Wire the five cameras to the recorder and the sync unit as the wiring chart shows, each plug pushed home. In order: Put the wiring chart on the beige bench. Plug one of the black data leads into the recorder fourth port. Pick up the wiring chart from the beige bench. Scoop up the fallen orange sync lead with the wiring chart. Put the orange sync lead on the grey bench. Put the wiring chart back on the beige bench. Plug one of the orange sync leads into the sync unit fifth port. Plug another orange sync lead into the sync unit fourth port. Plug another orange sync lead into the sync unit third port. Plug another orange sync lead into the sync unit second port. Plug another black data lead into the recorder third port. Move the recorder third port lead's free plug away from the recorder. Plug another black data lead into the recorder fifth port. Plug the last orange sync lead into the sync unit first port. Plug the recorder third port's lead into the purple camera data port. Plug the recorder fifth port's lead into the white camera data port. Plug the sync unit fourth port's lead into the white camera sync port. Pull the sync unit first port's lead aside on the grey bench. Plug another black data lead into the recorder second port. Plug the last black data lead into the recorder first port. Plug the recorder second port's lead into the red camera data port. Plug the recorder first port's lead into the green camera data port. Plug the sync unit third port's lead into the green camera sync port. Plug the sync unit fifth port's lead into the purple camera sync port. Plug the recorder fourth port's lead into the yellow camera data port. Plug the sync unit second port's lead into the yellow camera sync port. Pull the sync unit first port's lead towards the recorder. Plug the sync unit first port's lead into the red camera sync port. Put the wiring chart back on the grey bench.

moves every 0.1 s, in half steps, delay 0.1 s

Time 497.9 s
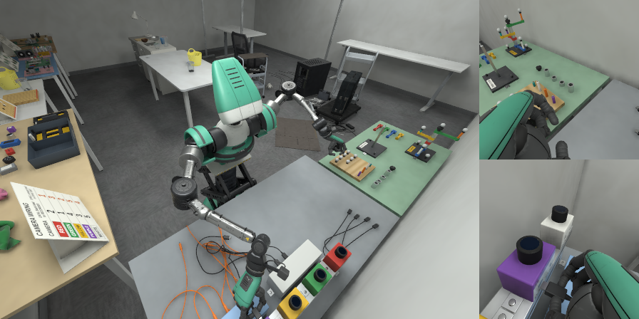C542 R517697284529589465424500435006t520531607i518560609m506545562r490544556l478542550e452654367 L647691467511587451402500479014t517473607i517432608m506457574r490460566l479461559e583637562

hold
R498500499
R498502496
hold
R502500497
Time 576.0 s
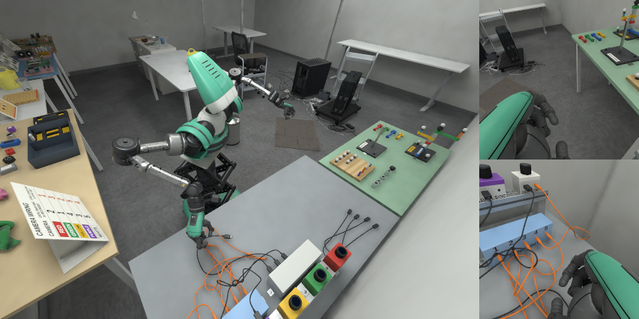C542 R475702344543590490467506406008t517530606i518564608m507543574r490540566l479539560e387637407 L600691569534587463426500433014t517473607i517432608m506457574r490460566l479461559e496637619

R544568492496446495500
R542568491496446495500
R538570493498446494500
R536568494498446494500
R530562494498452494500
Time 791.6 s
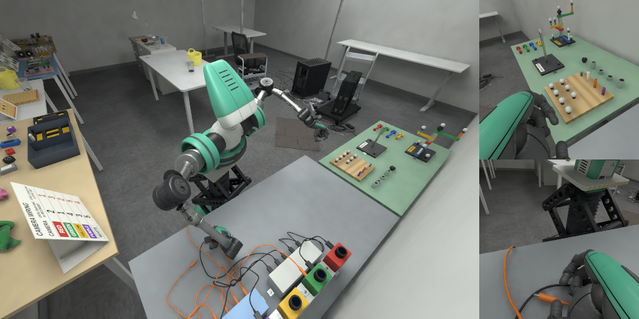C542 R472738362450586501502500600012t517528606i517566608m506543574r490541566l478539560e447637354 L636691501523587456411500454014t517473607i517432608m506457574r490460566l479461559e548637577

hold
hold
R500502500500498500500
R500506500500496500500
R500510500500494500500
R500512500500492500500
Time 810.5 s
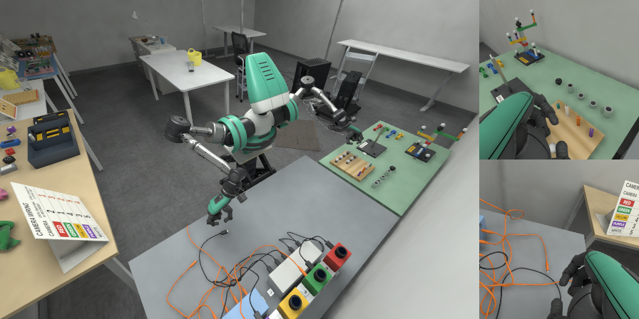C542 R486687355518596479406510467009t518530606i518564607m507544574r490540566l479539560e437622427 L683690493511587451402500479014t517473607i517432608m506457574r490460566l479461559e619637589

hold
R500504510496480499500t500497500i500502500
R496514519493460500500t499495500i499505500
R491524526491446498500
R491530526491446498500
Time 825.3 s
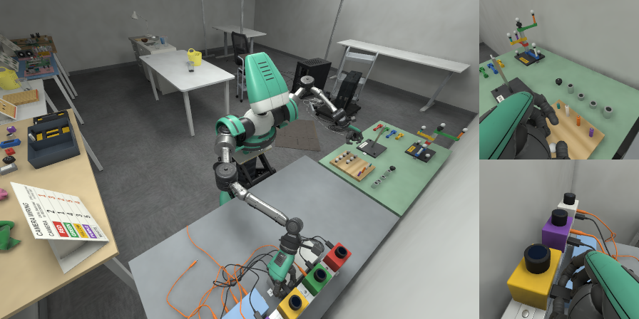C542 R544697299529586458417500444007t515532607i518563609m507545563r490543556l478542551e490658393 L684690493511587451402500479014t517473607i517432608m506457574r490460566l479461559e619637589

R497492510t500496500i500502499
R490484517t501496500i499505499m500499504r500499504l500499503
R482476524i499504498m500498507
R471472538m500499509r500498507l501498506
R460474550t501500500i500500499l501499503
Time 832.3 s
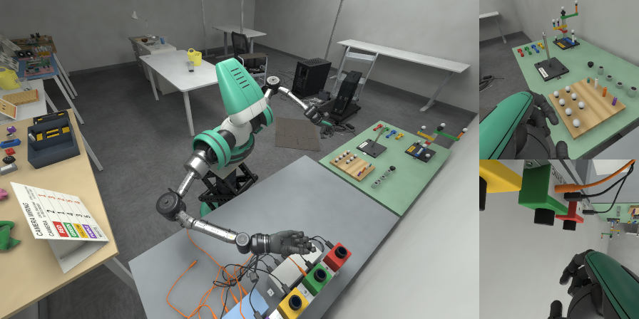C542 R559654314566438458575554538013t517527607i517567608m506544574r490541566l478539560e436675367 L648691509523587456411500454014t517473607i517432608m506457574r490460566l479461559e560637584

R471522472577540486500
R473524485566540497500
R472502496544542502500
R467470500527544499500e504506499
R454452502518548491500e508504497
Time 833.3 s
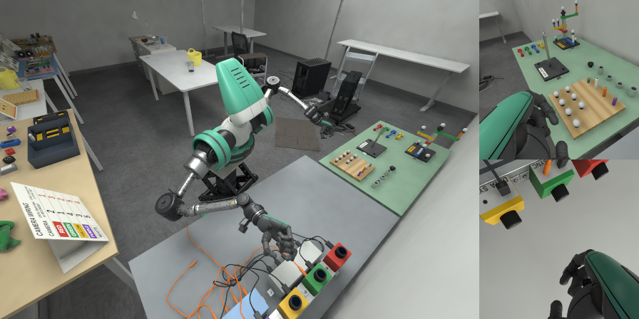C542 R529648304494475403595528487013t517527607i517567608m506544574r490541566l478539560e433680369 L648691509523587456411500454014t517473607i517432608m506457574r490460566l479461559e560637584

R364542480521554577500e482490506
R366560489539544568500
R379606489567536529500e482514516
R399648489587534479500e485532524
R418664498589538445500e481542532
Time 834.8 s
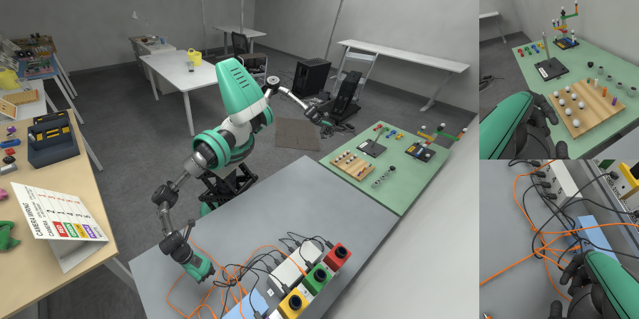C542 R465718322489599505593512465013t517527607i517567608m506544574r490541566l478539560e416697395 L648691509523587456411500454014t517473607i517432608m506457574r490460566l479461559e560637584

R454502532537534469500e481504537
R456498528531530471500e482502536
R461494525526526475500e484500532
R465490520523522480500e486498528
R469490516519518483500e489498521
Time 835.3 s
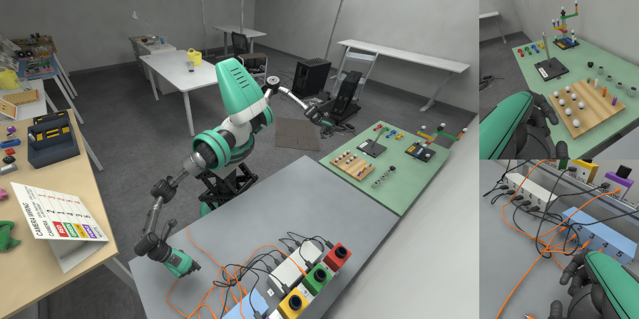C542 R455717331520593531582501443013t517527607i517567608m506544574r490541566l478539560e412699405 L648690509523587456411500454014t517473607i517432608m506457574r490460566l479461559e560637584

R474492515515516486500e492500519
R480494510512512489500e494500515
R488494507508508494500e494498509
R492496503505504496500
hold
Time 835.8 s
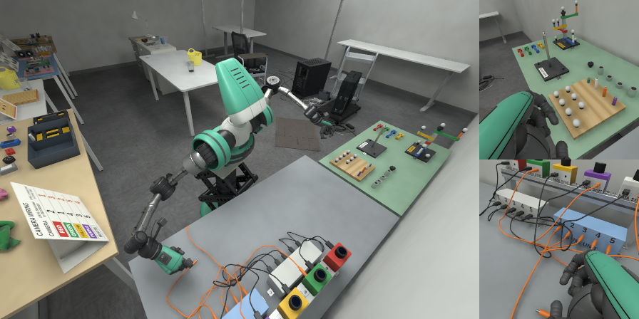C542 R450715334533587537575500434013t517527607i517567608m506544574r490541566l478539560e410698409 L648691509523587456411500454014t517473607i517432608m506457574r490460566l479461559e560637584

hold
hold
R500532500t500501500i500499500
R500562500
R500586500500498500500
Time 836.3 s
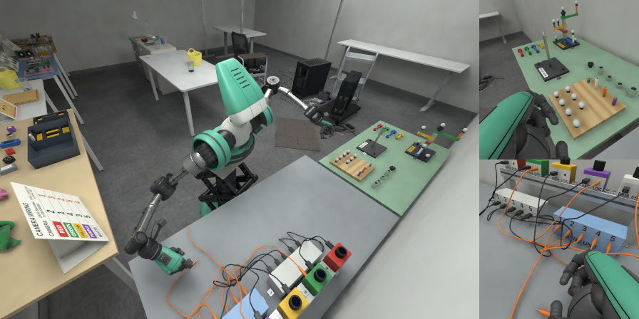C542 R450719334533587538575500434013t517527607i517567608m506544574r490541566l478539560e410699409 L648691509523587456411500454014t517473607i517432608m506457574r490460566l479461559e560637584

R500586500
R500578500
R500558500
R500532500
R500512500
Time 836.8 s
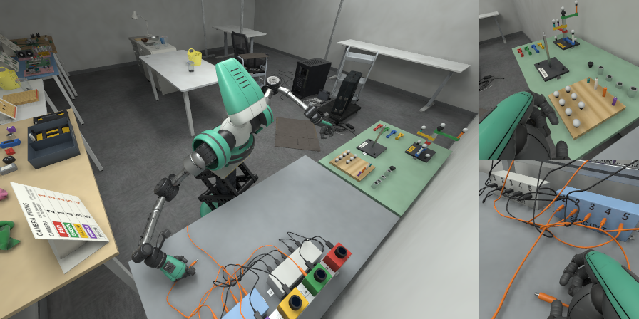C542 R450737334533586538576500435012t517528607i517566608m506544574r490541566l478539560e413704412 L648691509523587456411500454014t517473607i517432608m506457574r490460566l479461559e560637584

hold
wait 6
R500500500
R502504503
R504508505499502498500
R505510506
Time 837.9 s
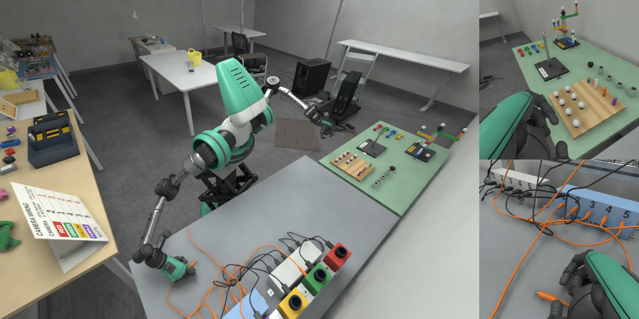C542 R450738334533587538576500435012t517528607i517566608m506544574r490541566l478539560e413704412 L648691509523587456411500454014t517473607i517432608m506457574r490460566l479461559e560637584

R505510506
R506510505
R505510504
R505510504
R502510503
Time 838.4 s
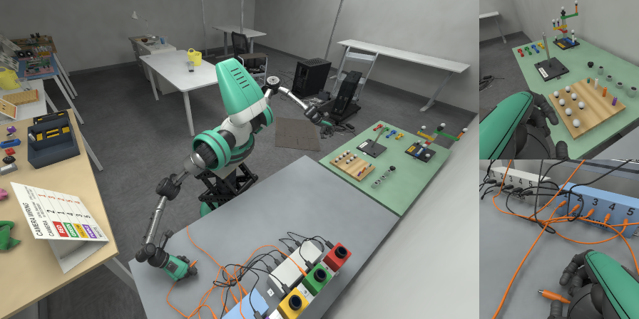C542 R452741335533587537575499434012t517528607i517566608m506544574r490541566l478539560e413706414 L648691509523587456411500454014t517473607i517432608m506457574r490460566l479461559e560637584

R502510503
R501512502
R501512502
R500512500
R500512500
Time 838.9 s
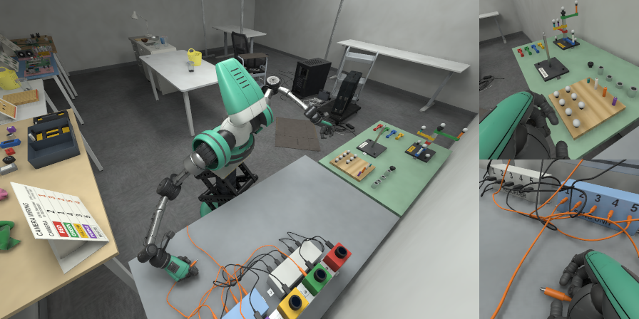C542 R452743336533587537575499434012t517528607i517566608m506544574r490541566l478539560e414706415 L648691509523587456411500454014t517473607i517432608m506457574r490460566l479461559e560637584

R500512500
R498512501
R500498500
R500498500
hold
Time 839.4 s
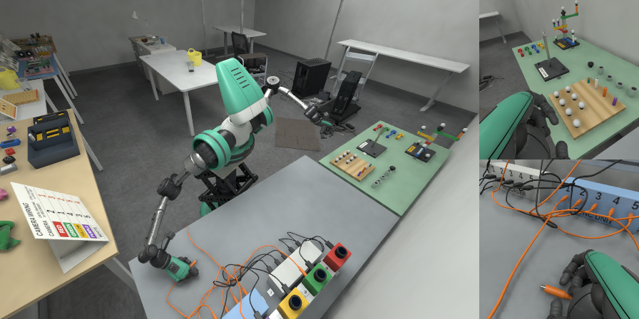C542 R452745336533587537575499434012t517528606i517566608m506544574r490541566l478539560e414707414 L648691509523587456411500454014t517473607i517432608m506457574r490460566l479461559e560637584

hold
hold
hold
Rt500504500i500496500
Ri501495500
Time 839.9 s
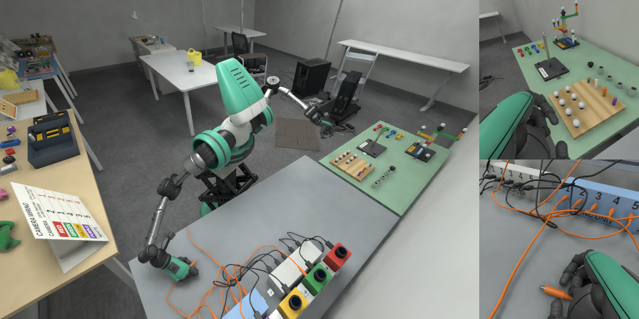C542 R452745336533587537575499434012t517528606i517566608m506544574r490541566l478539560e414707415 L648691509523587456411500454014t517473607i517432608m506457574r490460566l479461559e560637584

Ri501495500
Rt500502500i500495500
Rt500502500i500495500
Rt500502500i500495500
Rt500503500i500495500
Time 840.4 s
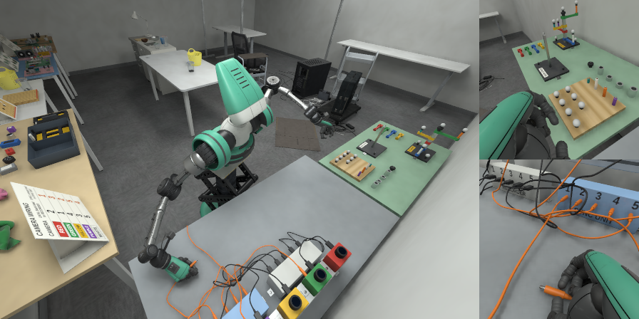C542 R452745336533587537575499434004t517533607i518560608m506544574r490541566l478539560e414707415 L648691509523587456411500454014t517473607i517432608m506457574r490460566l479461559e560637584

Rt500503500i500495500
Rt500499499i500499499
R500502500t501503498i501496497m500500499r500500499l501500499
R498504501t501506497i501493496m500500497r500500497l501500497
R500504500t501508497i502492496
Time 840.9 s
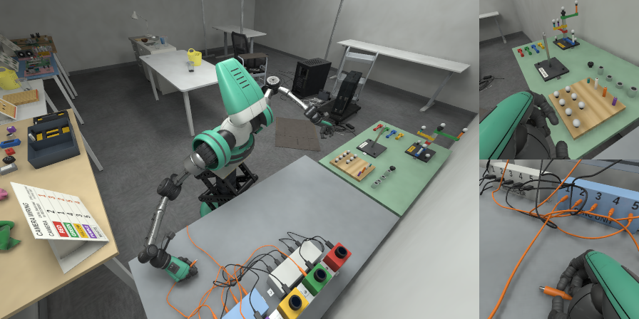C542 R452745335533587537575499434001t517534606i519556608m506544574r490541566l478539559e414707415 L648691509523587456411500454014t517473607i517432608m506457574r490460566l479461559e560637584

R500504500m500500497r500500497
R500506500m500500497r500500497l501501497
R500504500m500500497
Rm500500497r500500497
Rm500500497r500501497l500500498
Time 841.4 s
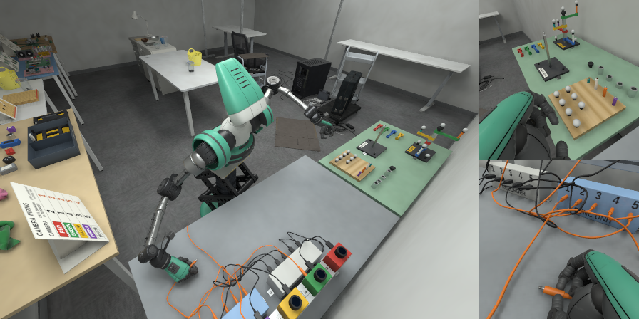C542 R452745335533587537575499434000t518535606i520555608m506544569r490540561l479540555e414707414 L648691509523587456411500454014t517473607i517432608m506457574r490460566l479461559e560637584

hold
Rm500500497r500501497l500500498
hold
hold
Rm500501498r500501498l500501499
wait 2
R500498500t500508496i500491495r500501499l500501500
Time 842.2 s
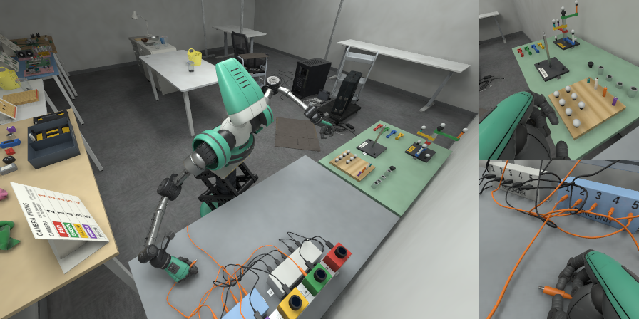C542 R452745335533587537575499434000t518535606i520555608m506545563r490542556l478541551e414707414 L648691509523587456411500454014t517473607i517432608m506457574r490460566l479461559e560637584

R500494500t501510495i501490494
R500486500t501510495l500501500
R501480502500504500500
R510472503500516503500t500507497i499492496
R521466504502528506500t500505497i497495497
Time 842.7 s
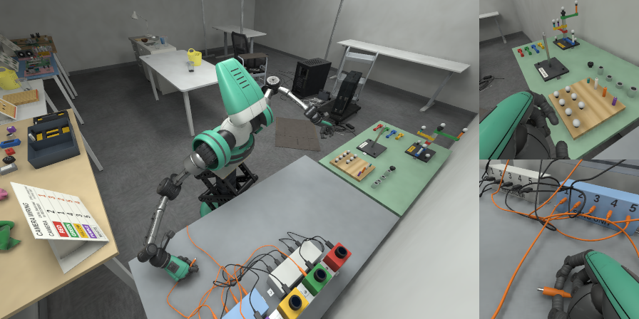C542 R452742336534587536574500432000t518535606i522555608m506545563r490543556l478542551e414706415 L648691509523587456411500454014t517473607i517432608m506457574r490460566l479461559e560637584

R528462504504536505500
R530460503502538503500t501506497i500494497
R530460503502538503500t501507497i501493496
R531458501504538505500t502508496i502492495
R531456501504538505500t502509496i502491495
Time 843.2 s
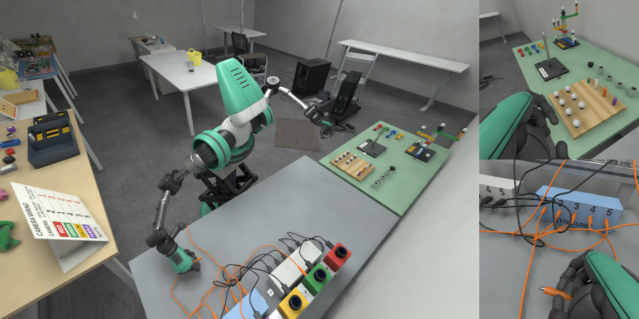C542 R460733336540588527550504413000t517535606i519555608m506545563r490543556l478542551e413708423 L648691509523587456411500454014t517473607i517432608m506457574r490460566l479461559e560637584

R533454500504538505500t502510495i502490494
R536452498504540505500
R538450496505540504500
R541450494505538504500
R541450494505538504500
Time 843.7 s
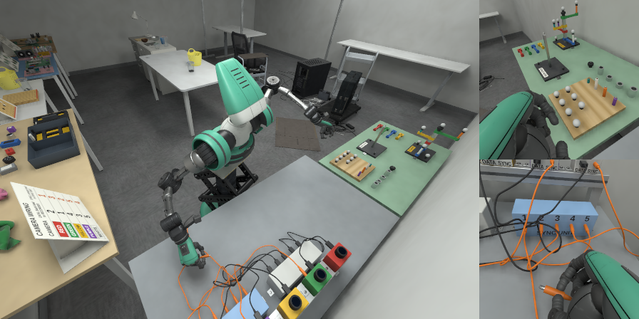C542 R468721335544588516518509402000t518535606i519555608m506545563r490543556l478542551e412707425 L648691509523587456411500454014t517473607i517432608m506457574r490460566l479461559e560637584

R543448490505538504500
R544448489504538502500
R547450489506538501500
R547452489506540501500
R549456488507540502500
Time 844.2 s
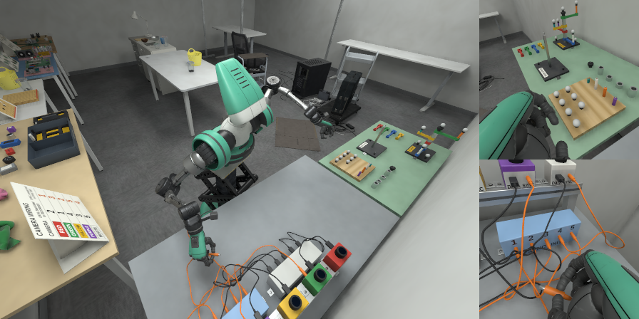C542 R480709332546589505485513402000t518535606i519555608m506545563r490543556l478542551e413705414 L648691509523587456411500454014t517473607i517432608m506457574r490460566l479461559e560637584

R549460488507538502500e512462413
R546464488506538501500e516456415
R543468487506538501500e518452418
R542472488506540501500e522448420
R543474487507540500500
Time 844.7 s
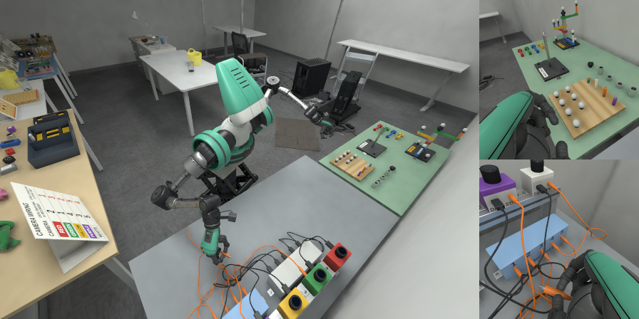C542 R491699329545589494453518413000t518535606i519555608m506545563r490543556l478542551e417696393 L648691509523587456411500454014t517473607i517432608m506457574r490460566l479461559e560637584

R545476486506538498500
R548478484506538498500
R556480478504538499500
R564484471504536499500
R564490461503530498500e541298448
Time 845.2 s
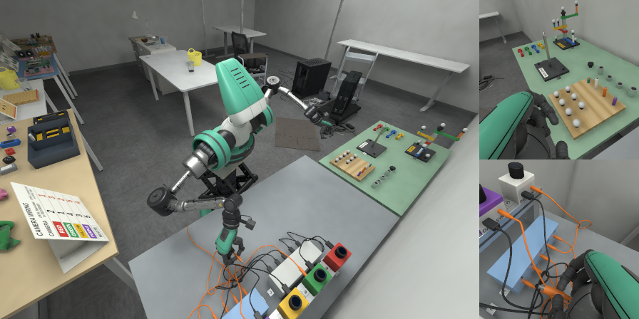C542 R504694324542589484428522435000t518535606i519555608m506545563r490543556l478542551e424677374 L648691509523587456411500454014t517473607i517432608m506457574r490460566l479461559e560637584

R560498454503522498500e558306471
R565506453503516498500e581350481
R571516448503510498500e595402483
R568520448502506496500
R556524455500502497500
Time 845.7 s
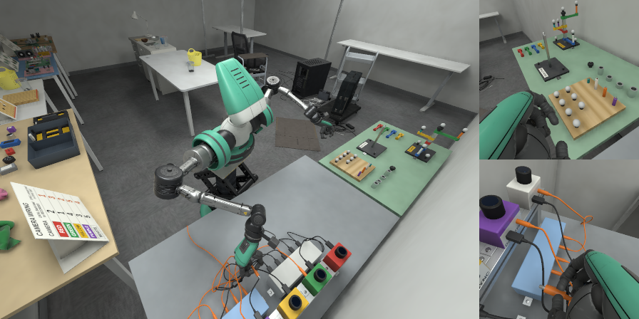C542 R520695312539590479418523448000t518535606i519555608m506545563r490543556l478542551e441636366 L648690509523587456411500454014t517473607i517432608m506457574r490460566l479461559e560637584

R540518470
R521510484
Rt500510495
Rt500508496i502492495
Rt499504498i501495497
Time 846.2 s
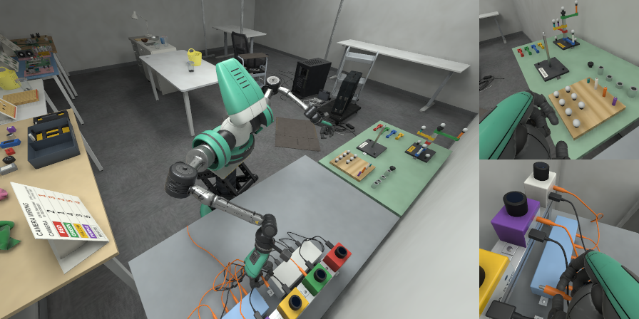C542 R527698306540589479418524449000t518535606i519555608m506545563r490543556l478542551e453631364 L648691509523587456411500454014t517473607i517432608m506457574r490460566l479461559e560637584

hold
hold
hold
R501500502500502500500
hold
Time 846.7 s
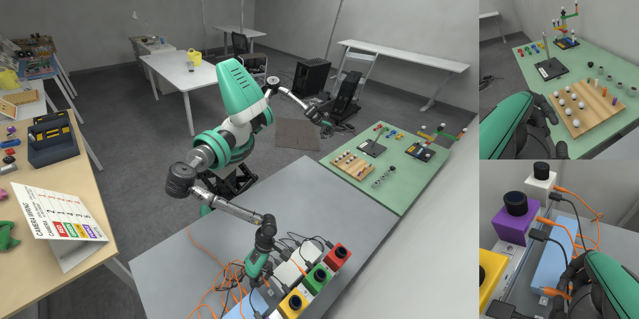C542 R527698307540589479418524449000t517535606i519555608m506545563r490543556l478542551e453632364 L648691509523587456411500454014t517473607i517432608m506457574r490460566l479461559e560637584

hold
hold
R512496486507500492500t501506498i501494497
R524494469511502484500t501507497i501493496
R528494461511504482500t501508496i502492495
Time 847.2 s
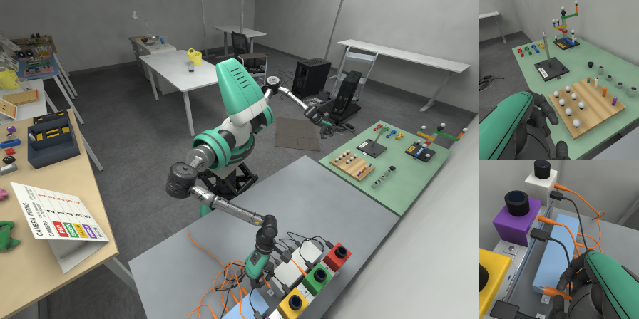C542 R528698305543588480418528450000t517535606i519555608m506545563r490543556l478542551e454632363 L648691509523587456411500454014t517473607i517432608m506457574r490460566l479461559e560637584

R526496465511504484500t501510495i502490494
R521496471507502490500t501511494i502489493
R515498481t502513493i502488492
R507500490t502511494i502489493
R503498498t501507497i499493496
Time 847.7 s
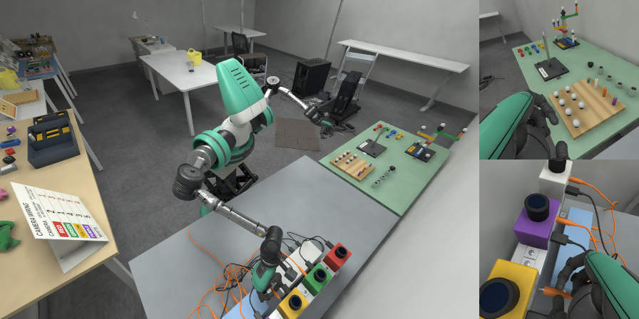C542 R534698298550585485420539454000t517535606i520555608m506545563r490543556l478542551e459633362 L648691509523587456411500454014t517473607i517432608m506457574r490460566l479461559e560637584

hold
hold
hold
hold
R500500500501500502500
R502502499
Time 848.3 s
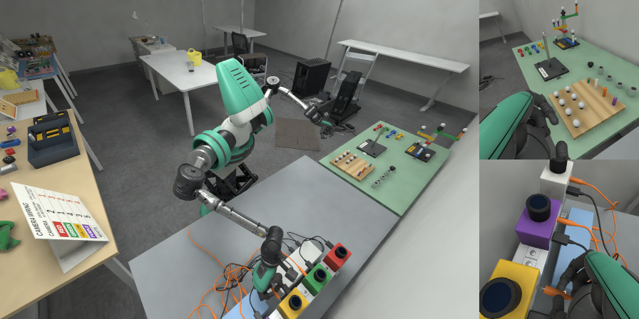C542 R534697298550585485420539454000t517535606i519555608m506545563r490543556l478542551e460632362 L648691509523587456411500454014t517473607i517432608m506457574r490460566l479461559e560637584

R503502498501500502500
R502500496
R502498496
R502498496
R504500495
